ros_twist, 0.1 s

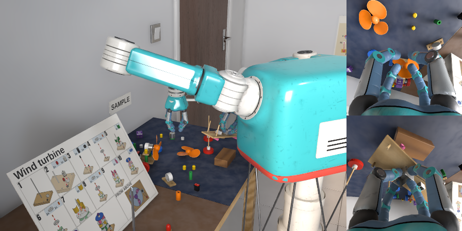R 328 117 121, 8 31 -95, -35 90 27, 15, tips 0 -13 122, 17 0 123, 0 14 122, -20 0 122. L 336 322 159, 1 0 -100, -89 -45 -1, 23, tips 0 18 123, 18 0 123, 0 -18 123, -18 0 123. Base. Camera -802 737 689, 88 -31 -37, -34 -94 -1

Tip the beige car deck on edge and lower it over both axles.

right_twist: {linear: {x: 0.015, y: -0.002, z: 0.043}, angular: {x: 0.37, y: 0.21, z: -0.57}}
right_gripper: {position: 0.000}
right_thumb: {thumb_x: 0.000, thumb_y: 0.000, thumb_z: 0.000}
right_index: {index_x: 0.000, index_y: 0.000, index_z: 0.000}
right_middle: {middle_x: 0.000, middle_y: 0.000, middle_z: 0.000}
right_ring: {ring_x: 0.000, ring_y: 0.000, ring_z: 0.000}
left_twist: {linear: {x: 0.000, y: 0.000, z: 0.000}, angular: {x: 0.00, y: 0.00, z: 0.00}}
left_gripper: {position: 0.023}
left_thumb: {thumb_x: 0.000, thumb_y: 0.000, thumb_z: 0.000}
left_index: {index_x: 0.000, index_y: 0.000, index_z: 0.000}
left_middle: {middle_x: 0.000, middle_y: 0.000, middle_z: 0.000}
left_ring: {ring_x: 0.000, ring_y: 0.000, ring_z: 0.000}
cmd_vel: {linear: {x: 0.000, y: 0.000}, angular: {z: 0.00}}
